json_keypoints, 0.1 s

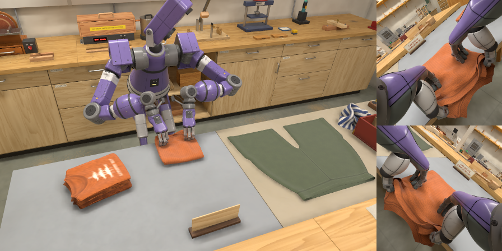R 433 -64 825, -6 -1 -100, 97 25 -6, 50, tips 15 14 124, 21 79 125, 4 79 125, -13 80 122. L 433 70 824, -6 1 -100, -97 24 6, 50, tips 15 -14 124, 21 -79 125, 4 -79 125, -13 -80 122. Base. Camera 1527 -324 1721, -76 28 -58, 33 94 2
{"right": {"points": [440.4, -63.2, 944.4, 399.6, -72.9, 826.7, 467.1, -55.8, 822.6], "thumb": [15.1, 14.5, 124.2], "index": [20.9, 79.1, 124.9], "middle": [3.9, 79.4, 125.4], "ring": [-12.5, 79.9, 122.0]}, "left": {"points": [439.6, 68.4, 944.2, 399.1, 78.3, 826.4, 466.6, 61.3, 822.4], "thumb": [15.0, -14.3, 124.0], "index": [21.2, -79.3, 125.4], "middle": [4.4, -78.9, 124.7], "ring": [-12.6, -79.6, 121.7]}, "base": [0.0, 0.0, 0.000]}

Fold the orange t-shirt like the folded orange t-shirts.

{"right": {"points": [432.9, -63.5, 943.4, 391.9, -73.3, 825.9, 458.6, -56.4, 821.4], "thumb": [15.1, 13.7, 124.5], "index": [21.0, 78.5, 124.9], "middle": [3.8, 78.9, 125.4], "ring": [-12.6, 80.0, 122.0]}, "left": {"points": [431.6, 68.7, 943.1, 390.7, 78.7, 825.5, 457.6, 61.8, 821.2], "thumb": [14.9, -14.4, 124.0], "index": [21.2, -78.5, 124.6], "middle": [4.5, -78.6, 124.7]}, "base": [0.3, 0.0, 0.000]}
